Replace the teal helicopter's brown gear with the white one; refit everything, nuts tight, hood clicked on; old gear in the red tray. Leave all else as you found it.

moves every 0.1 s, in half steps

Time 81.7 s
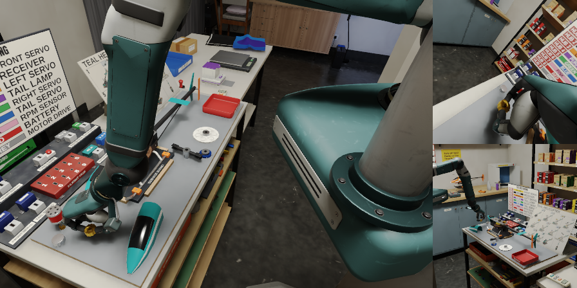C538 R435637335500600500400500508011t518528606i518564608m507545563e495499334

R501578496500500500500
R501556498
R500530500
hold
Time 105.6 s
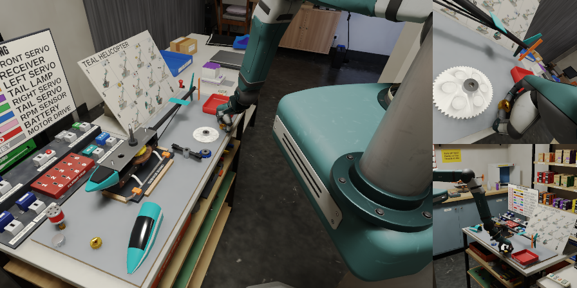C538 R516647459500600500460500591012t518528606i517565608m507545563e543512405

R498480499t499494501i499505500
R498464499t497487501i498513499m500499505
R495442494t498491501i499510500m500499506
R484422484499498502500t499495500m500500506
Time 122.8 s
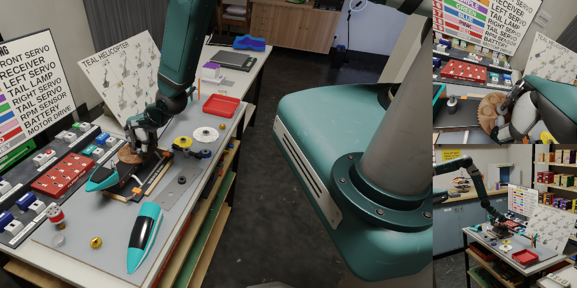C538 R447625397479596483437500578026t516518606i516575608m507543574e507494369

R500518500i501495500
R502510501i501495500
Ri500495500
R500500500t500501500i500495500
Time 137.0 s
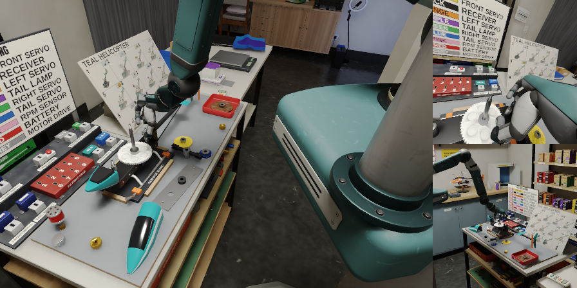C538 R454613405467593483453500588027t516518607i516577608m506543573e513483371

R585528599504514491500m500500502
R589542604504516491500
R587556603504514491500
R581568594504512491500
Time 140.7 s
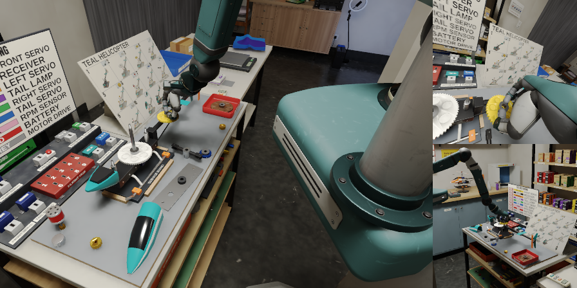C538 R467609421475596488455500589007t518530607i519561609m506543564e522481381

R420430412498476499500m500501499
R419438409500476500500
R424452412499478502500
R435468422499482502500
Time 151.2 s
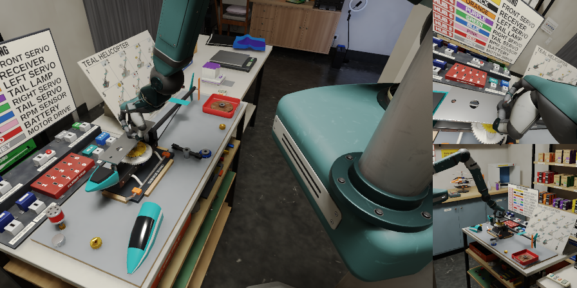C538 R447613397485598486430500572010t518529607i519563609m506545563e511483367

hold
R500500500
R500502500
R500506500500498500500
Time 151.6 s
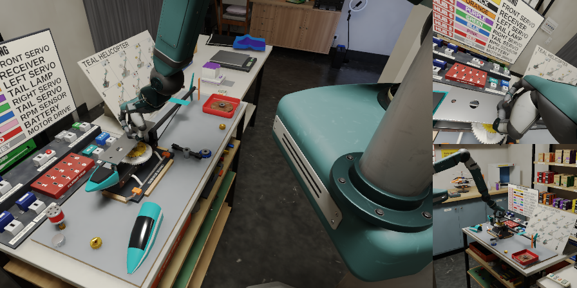C538 R447613397485598486430500572010t518529607i519563609m506545563e510483367

R500510500
R502510501
R503510499500500500500
R503510499
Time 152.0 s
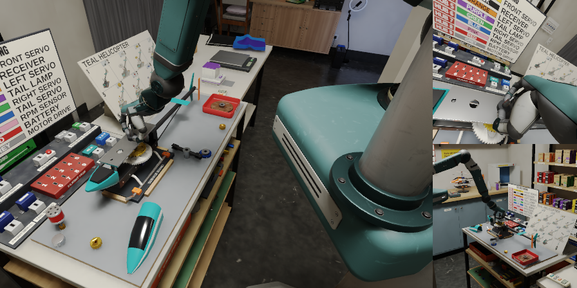C538 R447615397486598486430500571010t518529607i519563609m506545563e510485367

R502512501
R500512500
R500512500
R502510501
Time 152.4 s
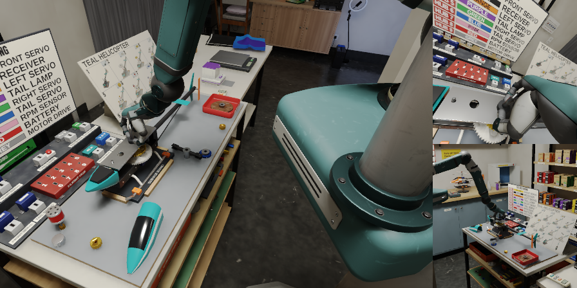C538 R447618397486598486430500571010t518529607i519563609m506545563e509487368

R503510499
R501510498
R500508500
hold
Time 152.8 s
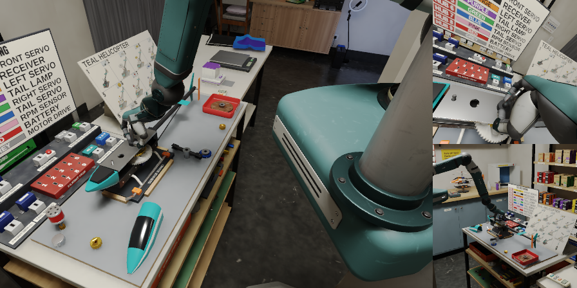C538 R447620397486598486430500571010t518529607i519563609m506545563e508489368

hold
Rt500512494i501487493
Rt500502499i500497499
R502498501t500498500i500502500
R502494501t500495501i501504500
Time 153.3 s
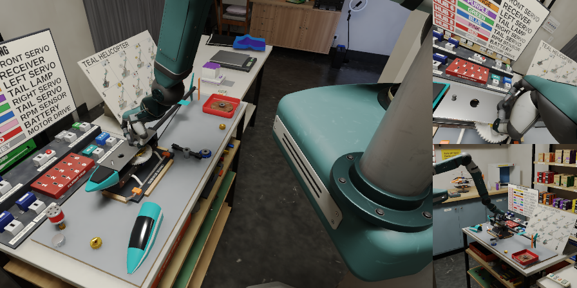C538 R447620397486598486430500571012t518528607i519565609m506545563e508489368

R502482501t499492499i500509499m500499502
R503470502t497486502i498515499m500499505
R519470515501502498500t498491500i498511499m500500506
R538476533502506497500t499496499i498505499m500500506
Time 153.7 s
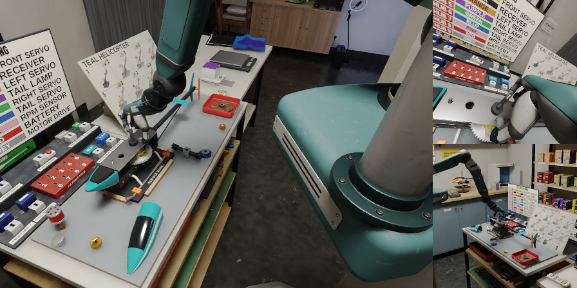C538 R449614399486598487431500572031t516515608i517578608m506545568e510484368

R564492556504510498500m500500505
R581502572505512496500m500499505
R594512583506514495500
R596516587504514493500
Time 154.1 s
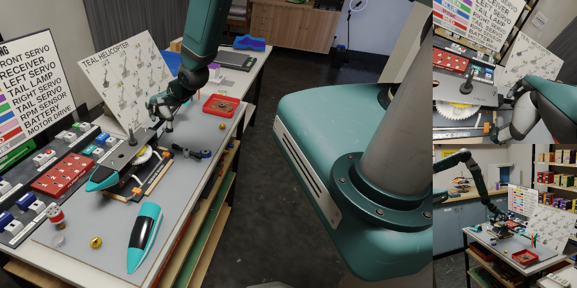C538 R466615414488599491437499578030t516516607i516578607m506544574e517482376

R598520586506514492500
R600522587506514492500
R600526587504516493500
R598528586504516493500
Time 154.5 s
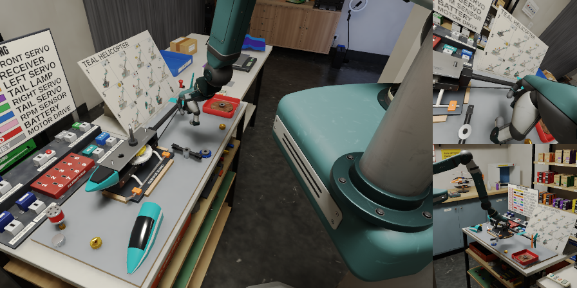C538 R486620432492600495446500584030t516516607i516578607m506544574e526485387

R598532586504514493500
R597538585504514493500
R595544584504514493500
R589550580503512492500
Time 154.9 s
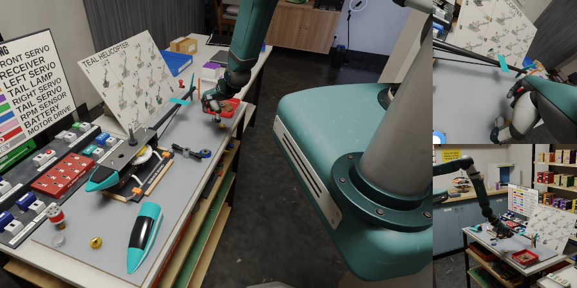C538 R504628449497600499455500589030t516516607i516578607m506544574e536492397

R576554566502510494500
R560556550503508495500
R539552531
R520546516501502498500
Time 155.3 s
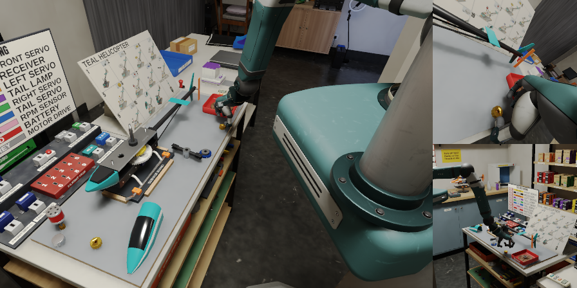C538 R515640458500600500459500591030t516516607i516578607m506544574e543504404

R510528507
hold
R502500501
hold
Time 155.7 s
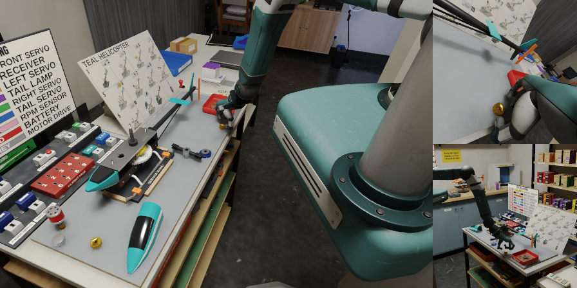C538 R515642458500600500459500591030t516516607i516578607m506544574e543507404

R500502500t500504499i500495500
R500512500t500505499
R501524498t501505500i501495500
R501526498t501504500i501495500
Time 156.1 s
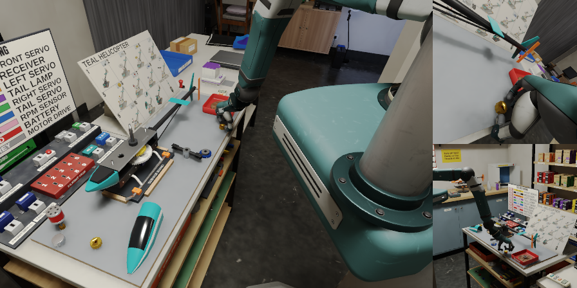C538 R516645458500600500459500591022t516521606i517573607m506544574e543510405

R501520498i501495500
Ri500495500
Rt500501500i500495500
R500500500t500503500i500495500
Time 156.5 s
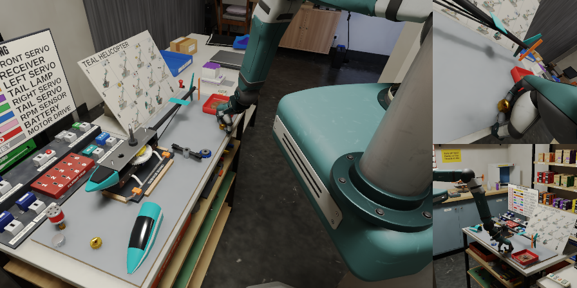C538 R516647458500600500459500591017t517523606i517566608m506544574e543512405

Rt501504500i501495500
Rt501504500i501495500
Rt501504500i500500501
Rt500501499i500499499
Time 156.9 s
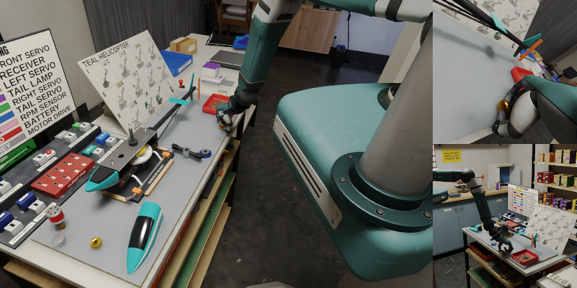C538 R516647458500600500459500591012t517527607i518564608m506544574e543512405

Rt500502498i501496497m500500498
Rt500504498i501493497m500500497
Ri501494498m500500497
Rt500505499i501493498m500500497
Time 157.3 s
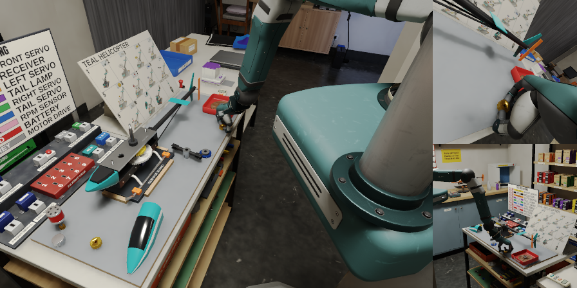C538 R516647458500600500459500591011t518528606i518564608m506544571e543512405

R500498500m500500497
R500492500m500500497
R495466497m500500497
R485438490500498500500
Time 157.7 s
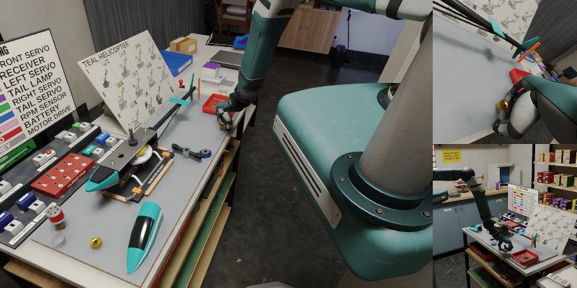C538 R515643458500600500459500591010t517528607i518564608m506544567e543510404

R460420473500490500500m500500497
R435420453500484500500
R415430440500480500500
R405442433500478500500m500501498
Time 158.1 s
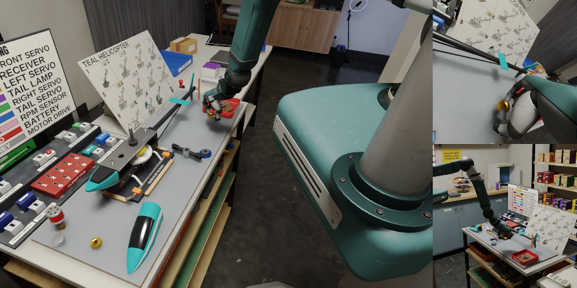C538 R501627448500600501449500586010t517528607i518564608m506544564e537494398

R401454428498476499500
R398460426498476499500
R395466426500476500500
R394470425500474500500
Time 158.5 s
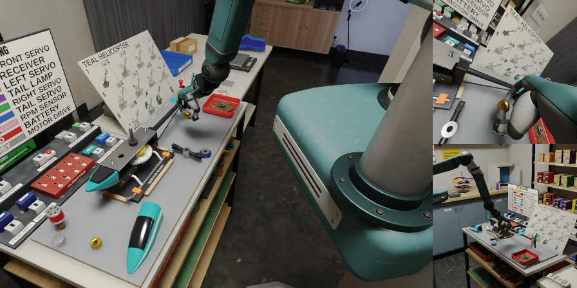C538 R481619433500600500434500576011t517528607i518564608m506545563e527487388

R394472425500476500500
R396476425499476502500
R406482429499478502500
R416484438500482500500
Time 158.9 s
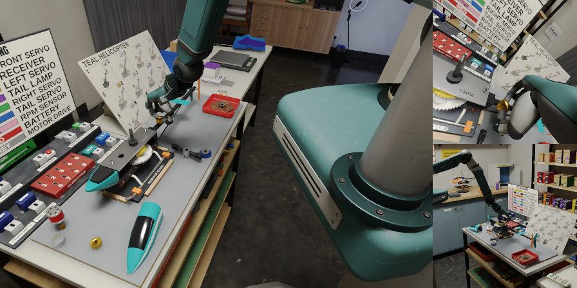C538 R461615419500600500423500564011t517528607i518564608m506545563e518484378

R433490452500486500500
R452494465500490500500
R473498479
hold
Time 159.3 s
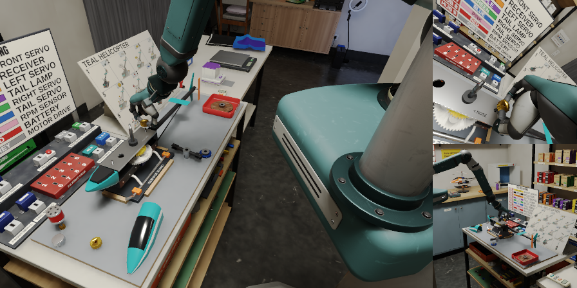C538 R453614413500600500419500559011t517528607i518564608m506545563e514485373

hold
R501500498500500500500
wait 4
R498500499
hold
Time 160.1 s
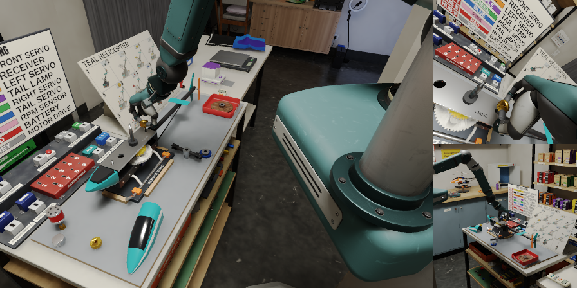C538 R453614413500600500419500559011t517528607i518564608m506545563e514485373

hold
hold
R502504501
R502508501
R502514501
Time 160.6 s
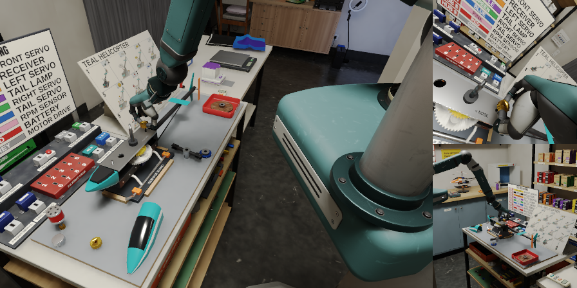C538 R453615413500600500419500559011t517528607i518564608m506545563e514486373

R502516501
R502516501
R500512500
hold
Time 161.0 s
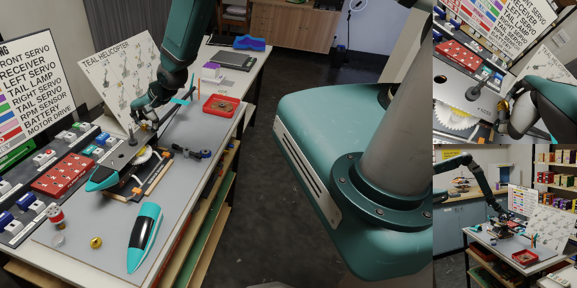C538 R453618413500600500419500559011t517528607i518564608m506545563e513488374

hold
Rt500503498i501494497
R500500500t500501499i500498499
R501500498t500499500i500501500
Rt500496500i500503500
R504500498t500494502i500505500
R505500496t497484504i497518502m500499505
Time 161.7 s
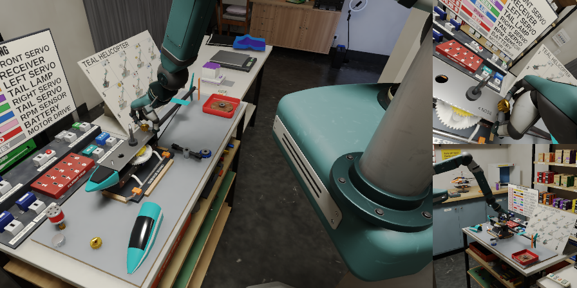C538 R453618413500600500419500559019t517523608i518569609m506545563e513488374

R505498496t498483512i498523515m500498507
R505498496t498484515i498516516m500499507
R506498495t501491511m500500506
R507498493t500497505i500501503
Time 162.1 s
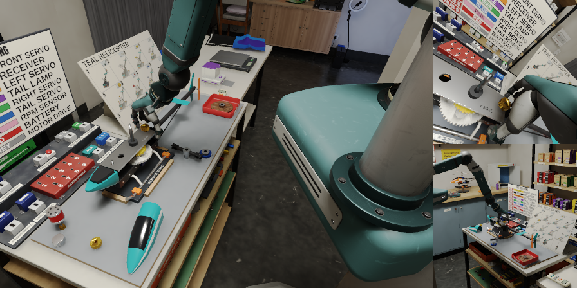C538 R454618412500600500419500559048t516504624i515590625m506543572e513487374

R510494492t500499501m500500503
R511492491t500499500
R513490487t499499500
R517490485500500500500i500497500
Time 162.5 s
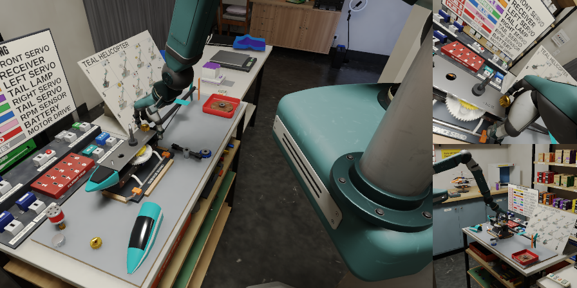C538 R457616409500600500419500559049t515503624i515591625m506543574e514485373

R517492485i500498500
R519496486
R521500495500502500500
R524500504500504500500
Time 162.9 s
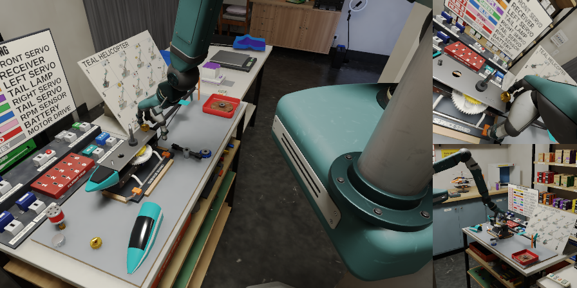C538 R460615408499600500419499559052t515503624i515598624m506543574e515482373

R525498505t501500500i500491501
R526498501i500489502
R520500492i501487502
R511500483i502488502
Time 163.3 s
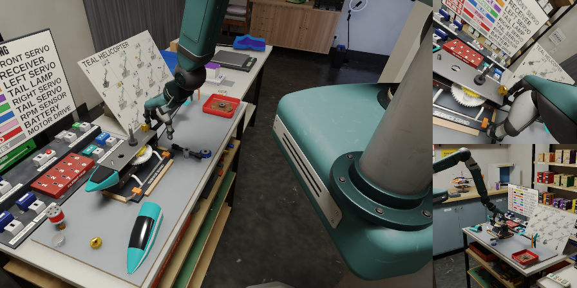C538 R464615408499600500420499561049t515503624i513591625m506543574e516481374

R501500474498496499500i502490501
R491502470498494499500
R481502470500492500500i503498500
R474502475500492500500i503503500
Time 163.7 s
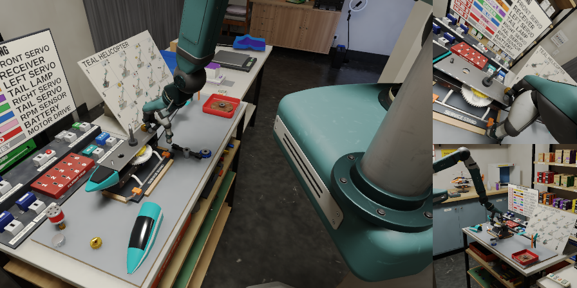C538 R463615403499600500419499558043t516503624i515580626m506543574e515480372

R471502485i502507500
R476502496500496500500i501508500
R484500506500498500500i499506499
R491498513500500500500
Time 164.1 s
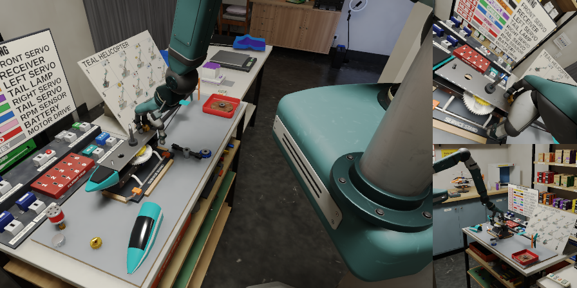C538 R459615403500600500417500556047t516503624i516589625m506543574e513482370

R500498522500504500500
R510498528500506500500i498502500
R519500530500506500500i497503500
R527500528500508500500i495501500
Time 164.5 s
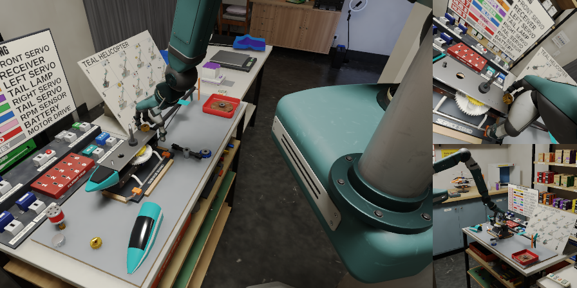C538 R459615407500600500419500558052t516503624i518597625m506543574e514482372

R533500520i495495500
R532500507i496491501
R522500493i499489501
R511500483i501491501
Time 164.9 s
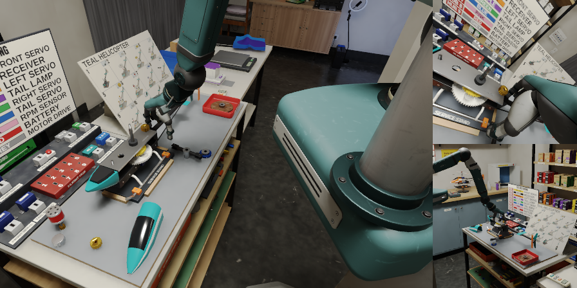C538 R464615408500600500420500560049t515503624i512591625m506543574e516481374

R501500477500498500500i502493501
R494500474500494500500i503495501
R481500470500492500500
R471502471500492500500i503502500
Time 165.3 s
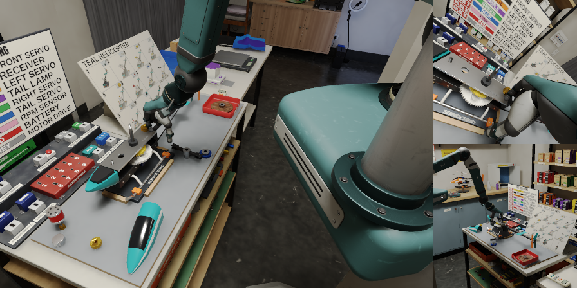C538 R463615404499600500419499558043t516503624i514581626m506543574e515480372

R469502479500492500500i503506500
R474502492i502509500
R486500507i501507500
R493500514500502500500i500503500
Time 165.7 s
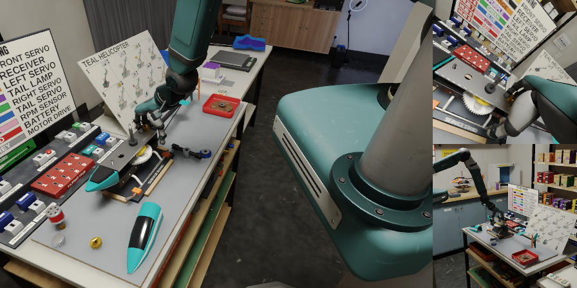C538 R459615403500600500417500556048t516503624i517589626m506543574e513481370

R500500522500504500500i499501500
R506500526500506500500i498502499
R510500521i497503499
R513500516i497500499
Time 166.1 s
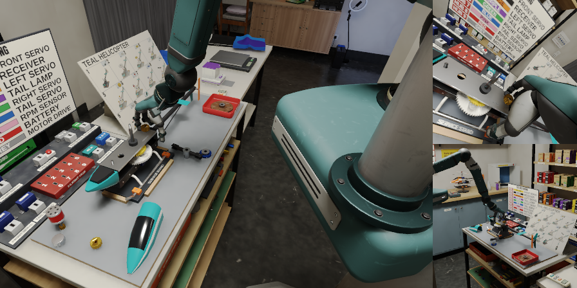C538 R458615406500600500418500558051t515503624i518595625m506543574e514482372

R510498510i497496500
Ri496494501
Ri496491501
Ri496490501
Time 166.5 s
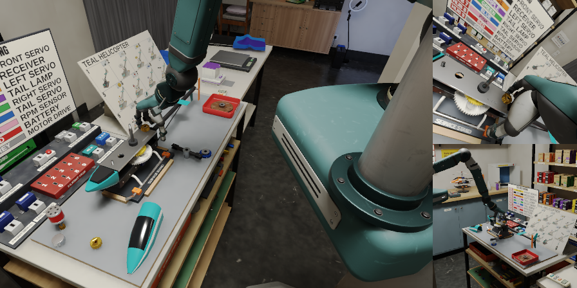C538 R459615407500600500418500558052t515503624i515597624m506543574e514482372

R514500507500504500500i497489501
R523500513i498488501
R529500510500506500500i499486501
R529500503i501485501
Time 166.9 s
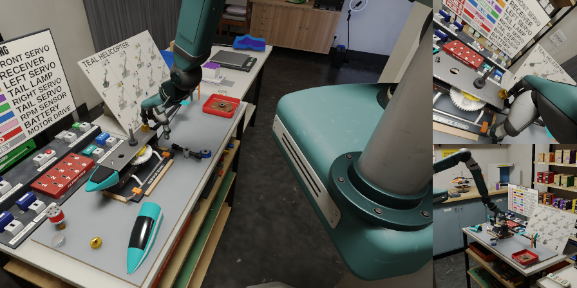C538 R462615409499600500420499560049t515503624i512591625m506543574e515482373

R521500490i502487501
R511500483500498500500i503492501
R502500479i502498501
R494500477500496500500i502502501
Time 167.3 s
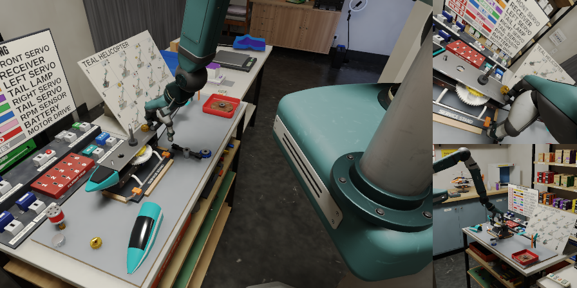C538 R464615406499600500420499560043t516503624i513580626m506543574e516481373

R484500474498494499500i502505500
R476500474499492497500i503507500
R472500484i502509500
R475502495500496500500i502511499
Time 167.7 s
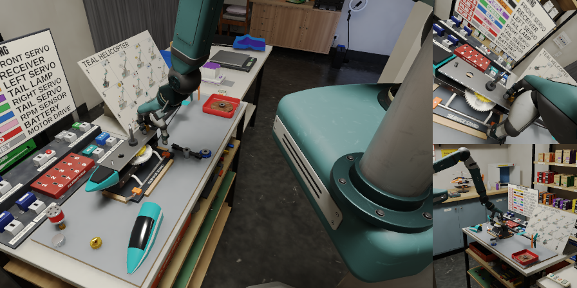C538 R460615402500600500417500556046t515503624i516586626m506543574e514481370

R484500506i500508499
R494500513500500500500i499503499
R501498520500504500500
R508500527500506500500i498499500
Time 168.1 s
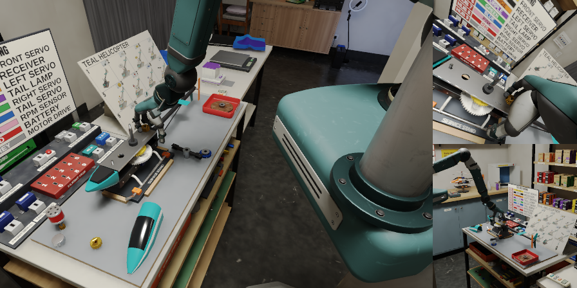C538 R458615404500600500418500557048t516503624i518590625m506543574e514482371

R516500530500506500500
R525500527500506500500
R533500520500506500500
R532500507500506500500i496490501
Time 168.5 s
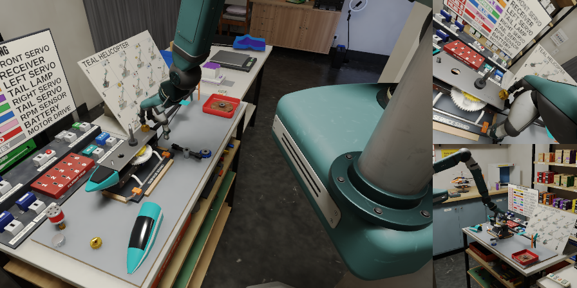C538 R462615409500600500420500560052t515503624i515598624m506543574e515482373

R523500494i498488502
R513500485500500500500i500488502
R504500476500496500500i502491501
R495500472500494500500
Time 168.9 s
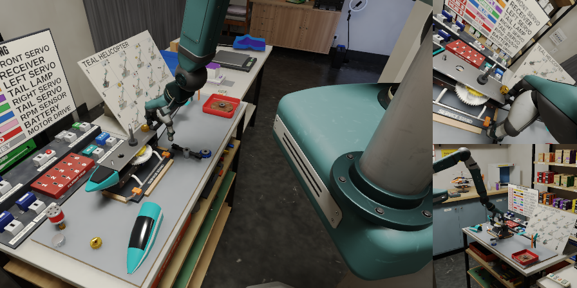C538 R465615407500600500420500560045t516503624i512585626m506543574e516481373

R483500472500492500500i503498500
R473502472500492500500i503502500
R470502480500494500500i503506500
R476502493i502509500
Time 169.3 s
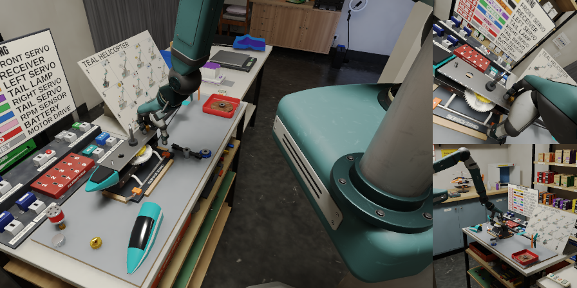C538 R460615402500600500417500556046t516503624i516585626m506543574e514481370

R484500506i501508500
R491498513i499504500
R501498520500502500500
R509500526500506500500
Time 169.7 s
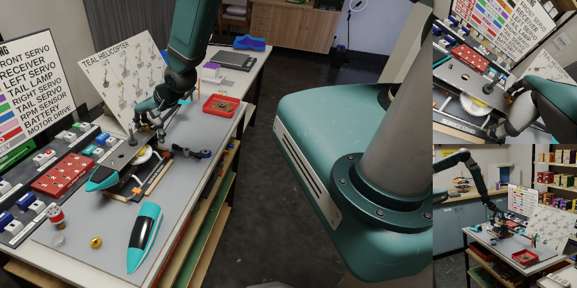C538 R458615404500600500418500557048t516503624i518590626m506543574e514482371

R519500530500506500500i497501499
R527500528500508500500i497500499
R531500519i497494500
R532500507i497490501
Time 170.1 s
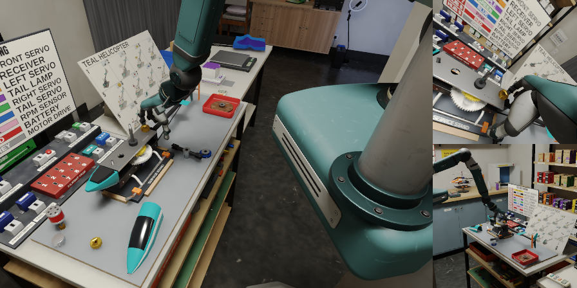C538 R462615409500600500420500560052t515503624i515598624m506543574e515482373

R523500494i498489501
R514500483i499488502
R504500476500498500500i501491501
R495500472500496500500
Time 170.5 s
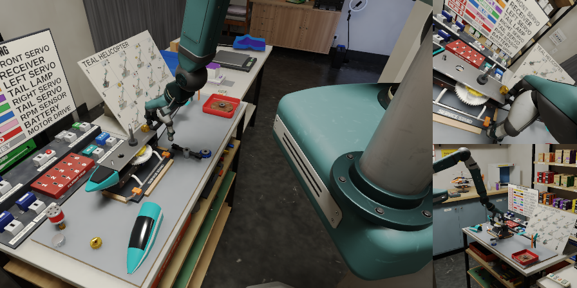C538 R465615407499600500420499560046t516503624i512586625m506543574e516481373

R483500472500492500500i503497501
R473502469501492498500i503502501
R470502480498492499500i503506500
R476502493i502509500
